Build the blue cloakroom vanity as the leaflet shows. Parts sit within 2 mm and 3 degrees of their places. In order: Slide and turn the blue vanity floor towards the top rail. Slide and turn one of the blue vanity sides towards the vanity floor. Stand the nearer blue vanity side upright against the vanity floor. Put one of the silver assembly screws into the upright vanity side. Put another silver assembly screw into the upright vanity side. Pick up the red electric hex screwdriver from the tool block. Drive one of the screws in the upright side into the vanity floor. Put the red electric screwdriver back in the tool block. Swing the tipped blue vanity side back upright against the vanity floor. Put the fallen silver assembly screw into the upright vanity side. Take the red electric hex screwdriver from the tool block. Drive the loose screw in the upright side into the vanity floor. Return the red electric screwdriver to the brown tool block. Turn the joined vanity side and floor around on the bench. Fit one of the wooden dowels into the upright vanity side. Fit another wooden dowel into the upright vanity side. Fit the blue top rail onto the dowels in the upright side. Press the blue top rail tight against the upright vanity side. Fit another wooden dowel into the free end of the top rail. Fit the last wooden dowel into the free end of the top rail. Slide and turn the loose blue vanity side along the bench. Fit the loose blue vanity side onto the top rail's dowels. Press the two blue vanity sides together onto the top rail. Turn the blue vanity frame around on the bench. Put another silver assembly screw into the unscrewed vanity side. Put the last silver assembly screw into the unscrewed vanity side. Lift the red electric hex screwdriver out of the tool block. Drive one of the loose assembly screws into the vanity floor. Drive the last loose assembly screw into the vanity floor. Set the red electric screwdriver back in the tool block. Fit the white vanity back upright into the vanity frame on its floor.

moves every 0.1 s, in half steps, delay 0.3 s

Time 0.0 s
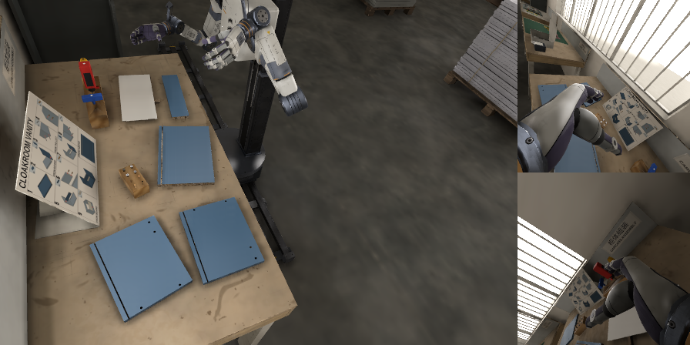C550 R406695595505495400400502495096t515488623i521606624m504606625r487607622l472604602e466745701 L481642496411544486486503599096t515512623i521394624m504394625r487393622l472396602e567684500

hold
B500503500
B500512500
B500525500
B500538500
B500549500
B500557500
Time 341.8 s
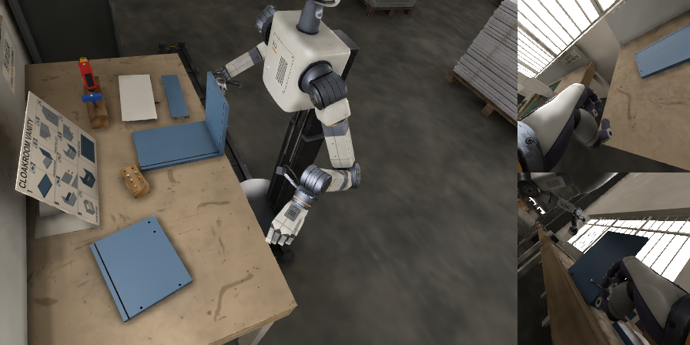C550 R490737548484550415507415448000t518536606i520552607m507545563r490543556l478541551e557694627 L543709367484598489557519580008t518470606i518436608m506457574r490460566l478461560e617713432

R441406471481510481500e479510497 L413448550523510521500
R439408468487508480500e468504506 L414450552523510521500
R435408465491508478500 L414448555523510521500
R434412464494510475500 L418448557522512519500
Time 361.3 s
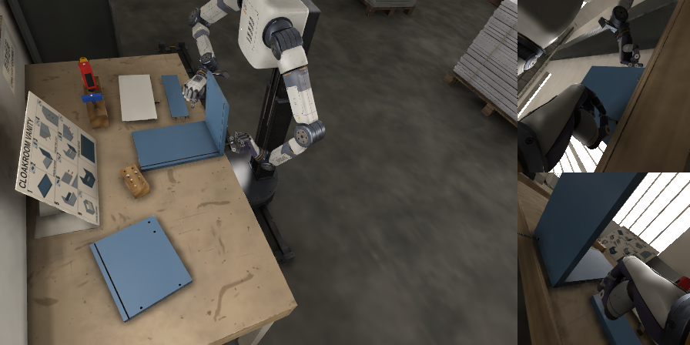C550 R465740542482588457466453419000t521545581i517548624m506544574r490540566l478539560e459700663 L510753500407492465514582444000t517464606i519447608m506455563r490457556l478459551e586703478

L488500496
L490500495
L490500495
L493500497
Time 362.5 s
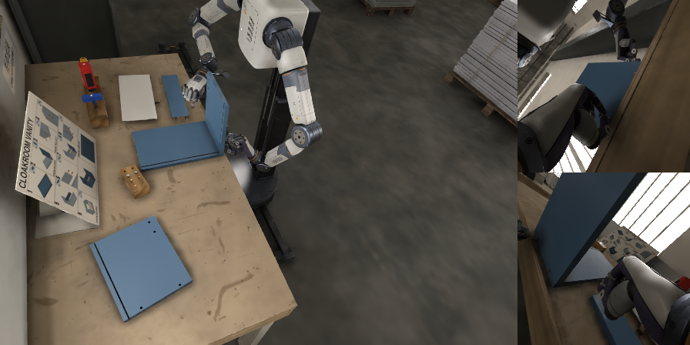C550 R465740542482588457466453419000t521545581i517548624m506544574r490540566l478539560e459700663 L504753498407492464514582444000t517464606i519447608m506455563r490457556l478459551e584705478

Lt502494497
hold
hold
Lt501497499i501503498
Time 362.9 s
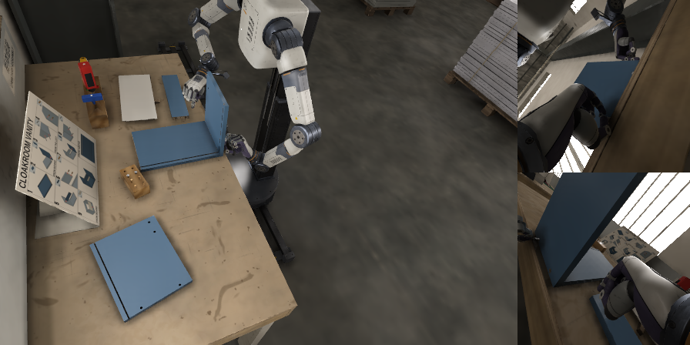C550 R465740542482588457466453419000t521545581i517548624m506544574r490540566l478539560e459700663 L503753497407492464514582444000t517464606i519447608m506455563r490457556l478459551e583705478

Lt499500500i500501500
Lt499502500i500498500
Lt499505501i499496500
Lt500509500i499488499m500500502r500501502l500501501
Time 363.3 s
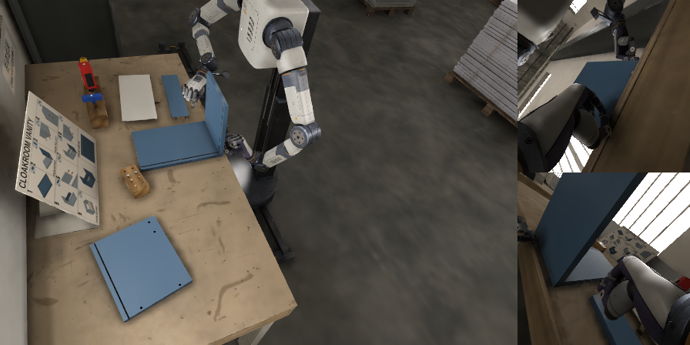C550 R465740542482588457466453419000t521545581i517548624m506544574r490540566l478539560e459700663 L503753497407492464514582444000t518464606i519447608m506455563r490457556l478459551e583705478

Lt500507500i499490499m500501506r500503503l501503503
Lt500501500i499494500r500502506l501502505
Li500499500m500500506r500501504l500501503
Lt501498500m500500506l500500502
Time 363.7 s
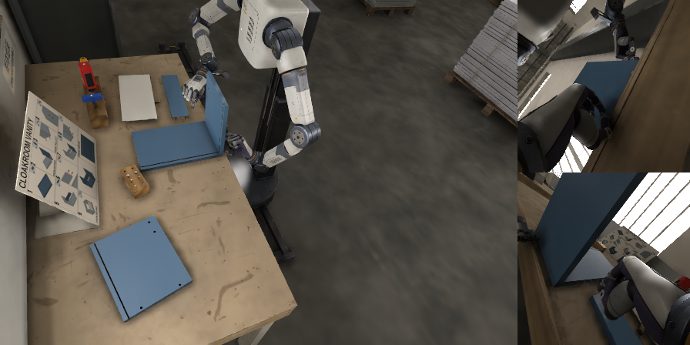C550 R465740542482588457466453419000t521545581i517548624m506544574r490540566l478539560e459700663 L503753497407492464514582444009t517471607i518439608m506455564r490458557l478459552e583705478

Lr500500502l500500502
hold
Lm500500501r500500502l501500502
L509500504r500500502l501500502
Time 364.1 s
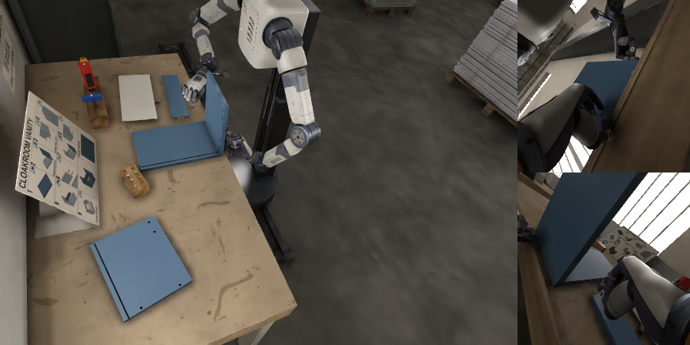C550 R465740542482588457466453419000t521545581i517548624m506544574r490540566l478539560e459700663 L503753497407492464514582444009t517470607i518435608m506456572r490460562l478461556e583705478

L523500509r500500502
L538500516r500500502l500500501
L549500521l500500501
L559500526
